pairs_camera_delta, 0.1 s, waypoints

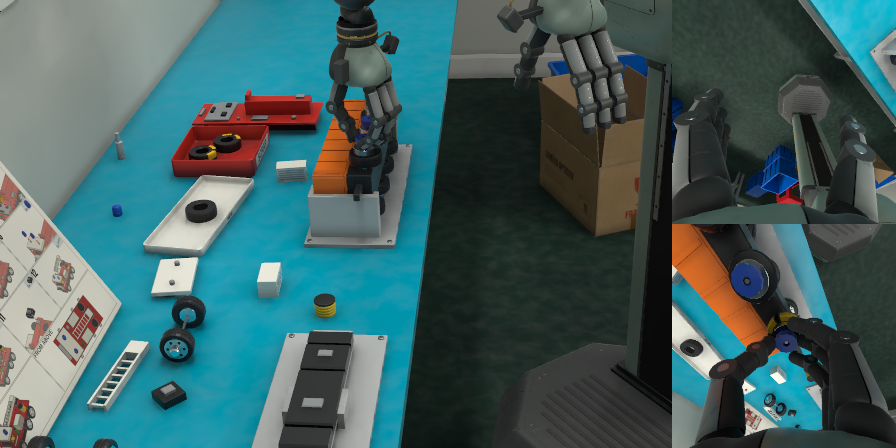R 41 -136 1573, 6 88 48, 84 21 -49, 22, tips 0 -18 145, 23 13 145, 0 22 147, -23 12 145. L 270 -153 1246, 7 87 49, -49 -39 78, 126, tips 0 76 145, 23 -74 147, 0 -74 147, -23 -74 147. Base. Camera 808, -7 -87 -49

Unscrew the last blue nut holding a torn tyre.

R: position x=+0 y=+0 z=-1 rotation rx=-3.0 ry=-44.7 rz=-24.7 grip=-14 thumb thumb_x=+0 thumb_y=+6 thumb_z=-2 index index_x=+0 index_y=+0 index_z=-1 middle middle_x=+0 middle_y=-9 middle_z=-2 ring ring_x=+0 ring_y=+0 ring_z=+0 | L: position x=+0 y=+0 z=+0 rotation rx=-0.1 ry=+0.0 rz=+0.0 | base forward=+0 left=+0 turn_left=+0.0
